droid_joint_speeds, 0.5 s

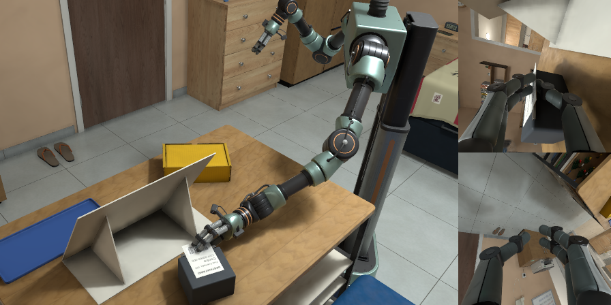R joints 20 37 129 56 -103 -61, 499 -250 237, 48 31 -82, -15 95 27, 13, tips 0 -16 145, 12 15 147, -12 15 147. L joints 8 48 43 -81 -26 149, 484 852 76, 58 81 -7, 11 -17 -98, 0, tips 0 6 145, 12 -6 146, -12 -9 146. Torso joints 732. Base. Camera 303 1681 955, 12 -82 -56, -98 -19 7

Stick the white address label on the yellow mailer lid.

[0.13, -0.40, -0.35, -0.14, -0.06, -0.28, 0.89, 0.000, 0.000, 0.000, 0.000, 0.000, 0.000, 0.000, 0.000, 0.000, -0.08, 0.06, 0.14, 0.26, -0.02, -0.20, 1.00, 0.000, 0.007, 0.007, 0.000, -0.007, 0.003, 0.000, -0.006, 0.003, 0.000, 0.000, 0.000, 0.000]
